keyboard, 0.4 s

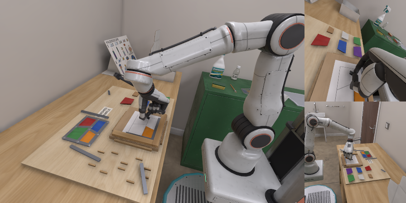R 26 432 571, -5 100 -2, 59 5 80, 0, tips 24 56 154, 26 78 156, 9 63 91, -14 60 81, -31 59 74. Base. Camera 484, 6 51 86, 99 -12 0

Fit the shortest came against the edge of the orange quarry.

> d18 f17 s36 q6 j1
